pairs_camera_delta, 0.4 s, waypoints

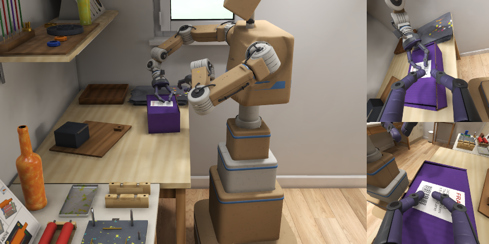R -88 -115 2057, 30 80 -51, -93 13 -34, 14, tips 0 -15 146, 0 15 146. L 1 -164 1962, -44 23 87, 86 39 33, 9, tips 0 13 146, 0 -12 147. Base. Camera 833, -1 -92 -40

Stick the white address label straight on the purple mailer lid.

R: position x=+0 y=+11 z=+5 rotation rx=+0.0 ry=-0.1 rz=-0.2 grip=-1 index index_x=+0 index_y=+0 index_z=+0 | L: position x=+0 y=+0 z=+0 grip=+1 thumb thumb_x=+0 thumb_y=+1 thumb_z=+0 index index_x=+0 index_y=+0 index_z=+0 | base forward=+0 left=+0 turn_left=+0.0
